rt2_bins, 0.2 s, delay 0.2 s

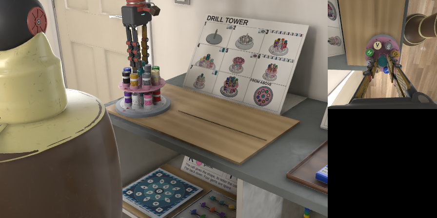R 544 230 177, 0 -1 -100, -100 -10 1, 32. Base. Camera -297 -745 550, 64 66 -40, 71 -71 -5

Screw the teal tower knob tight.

0 128 128 128 127 128 44 209 128 128 128
